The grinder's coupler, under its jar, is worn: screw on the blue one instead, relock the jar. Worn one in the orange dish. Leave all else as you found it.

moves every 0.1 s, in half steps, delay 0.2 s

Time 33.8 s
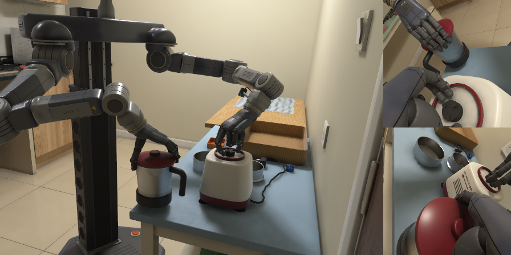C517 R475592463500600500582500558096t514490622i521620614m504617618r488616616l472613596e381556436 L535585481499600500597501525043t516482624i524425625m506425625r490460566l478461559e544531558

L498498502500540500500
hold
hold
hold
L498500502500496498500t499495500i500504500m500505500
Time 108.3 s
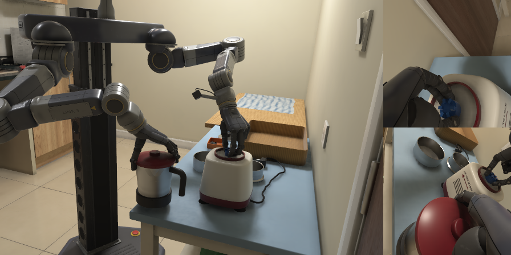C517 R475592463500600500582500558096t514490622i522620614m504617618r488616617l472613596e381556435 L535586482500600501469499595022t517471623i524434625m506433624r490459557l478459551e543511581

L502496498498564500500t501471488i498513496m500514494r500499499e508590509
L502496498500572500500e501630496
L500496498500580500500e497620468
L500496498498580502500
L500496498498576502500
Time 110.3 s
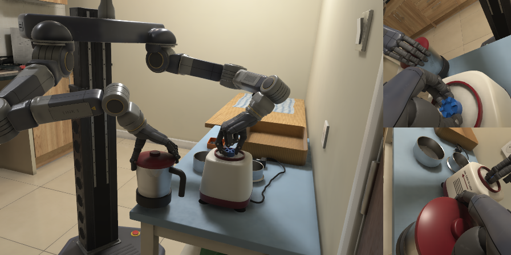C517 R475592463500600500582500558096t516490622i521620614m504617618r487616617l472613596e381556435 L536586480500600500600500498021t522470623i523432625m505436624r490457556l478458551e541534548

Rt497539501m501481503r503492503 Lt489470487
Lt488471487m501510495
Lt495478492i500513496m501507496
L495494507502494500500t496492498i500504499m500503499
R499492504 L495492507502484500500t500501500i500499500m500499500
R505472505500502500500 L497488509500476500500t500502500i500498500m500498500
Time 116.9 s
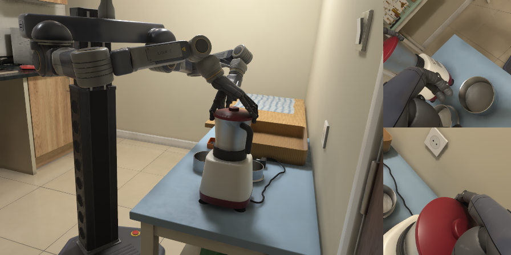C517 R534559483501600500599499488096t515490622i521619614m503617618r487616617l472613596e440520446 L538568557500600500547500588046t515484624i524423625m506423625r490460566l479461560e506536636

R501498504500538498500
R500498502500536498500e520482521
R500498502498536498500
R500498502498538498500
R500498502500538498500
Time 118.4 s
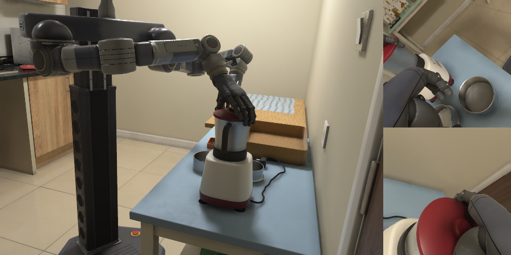C517 R536560484501600499567499426096t509490621i523619614m506618618r489617616l472613596e451514460 L538568557500600500547500588046t515484624i524423625m506423625r490460566l479461560e506536636

Rt511539502i494478507m498480504r500487504
R496500499t507530503i496484506m498485503r500491503
R496500499498504500500t502510502i498495502m499495501r500497501l500501500
R496500499498498500500t499499500i500501500m500501500r500501500
Rt499498498i500502498m500502498r500502499l500502498
R498498500t498497498i500503497m500503497r500503497l500503497
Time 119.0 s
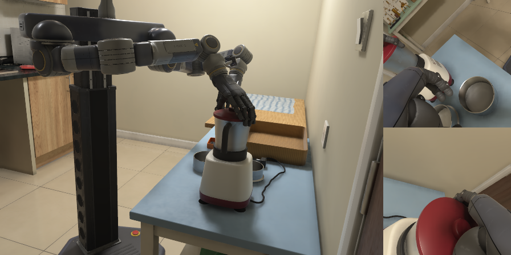C517 R535560483500600499569499428096t511488621i523621613m505619618r488618616l472613596e451515459 L538568557500600500547500588046t515484624i524423625m506423625r490460566l479461560e506536636

R498484500t498498498i500504496m500504496r500504496l500504496
R496466501t505485493i499506496m499511491r500512489l499509490
R496450503t504479485i498505497m499509493r500509492l498509490e497470507
R494440501t503483488i498504498r499507494
R479438493t501493494m499501499l500502498
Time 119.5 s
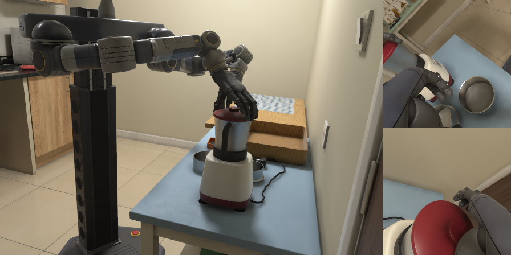C517 R535554483501600499568498427096t513472613i522627608m505629609r488629606l470622586e451511460 L538568557500600500547500588046t515484624i524423625m506423625r490460566l479461560e506536635

R459444483t502497498
R432460469l500501500
R410476460e437488436
R402486458e426490433
R400486458e423492440
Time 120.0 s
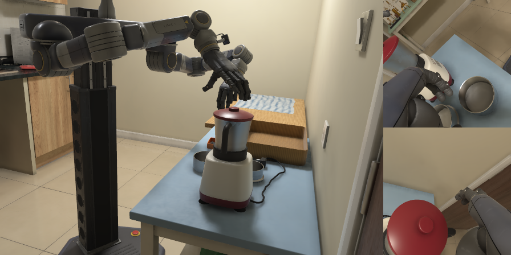C517 R522541477501600498568498427096t515464606i521629608m504630608r487631604l470625584e441505451 L538568557500600500547500588046t515484624i524423625m506423625r490460566l479461560e506536635

R402486460e420494446
R402486460e417498451
R402486460e411504454
R404488459e411504462
R419490465
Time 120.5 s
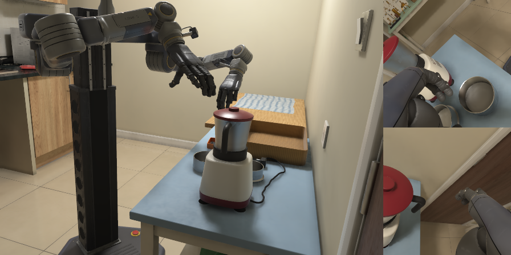C517 R496538466501600498568498427096t515464606i521629608m504630608r487631604l470624585e418504436 L538568557500600500547500588046t515484624i524423625m506423625r490460566l479461560e506536636

R441492475
R467496487
hold
hold
hold
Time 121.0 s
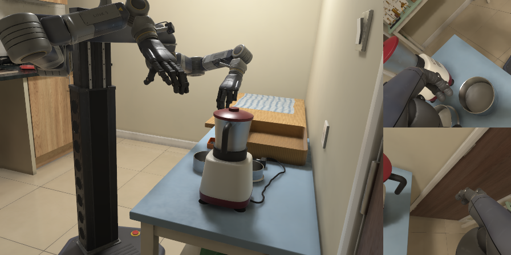C517 R483536460501600498568498427096t515464606i521629608m504630608r487631604l470624585e406505432 L538568557500600500547500588046t515484624i524423625m506423625r490460566l479461560e506536635

hold
hold
hold
hold
hold
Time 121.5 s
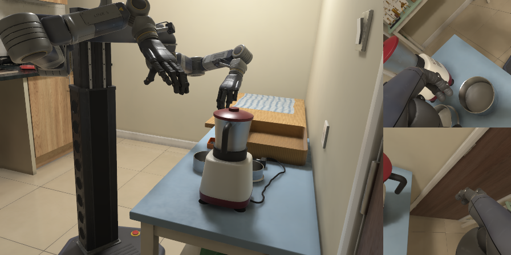C517 R483536460500600498568498427096t515464606i521629608m504630608r487631604l470624585e406505432 L538568557500600500547500588046t515484624i524423625m506423625r490460566l479461560e506536635

hold
hold
hold
hold
hold
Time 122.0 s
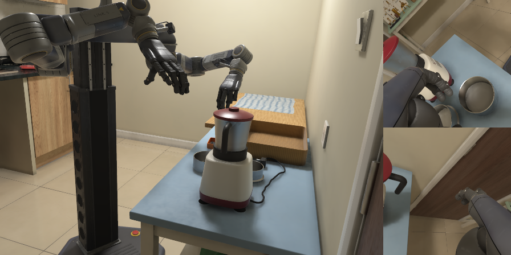C517 R483536460500600498568498427096t515464606i521629608m504630608r487631604l470624585e406505432 L538568557500600500547500588046t515484624i524423625m506423625r490460566l479461560e506536635

done
